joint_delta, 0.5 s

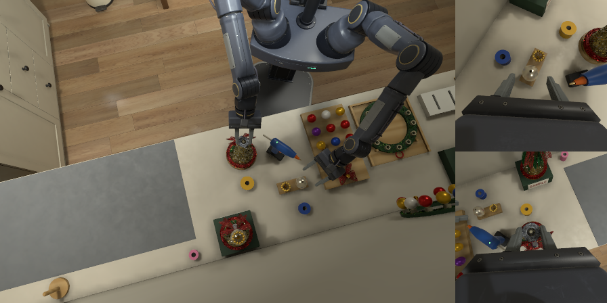R joints 9 31 19 96 130 -30 26, 605 -189 1051, 55 10 -83, 18 -98 0, 37. L joints 4 55 7 75 3 26 127, 670 107 933, 41 -41 -81, -71 -71 0, 67. Torso joints 568. Base. Camera 885 -197 2039, -23 -4 -97, -17 99 0

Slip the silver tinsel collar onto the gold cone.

R496510486509482520518497 L500500500499500500500500 B500500500
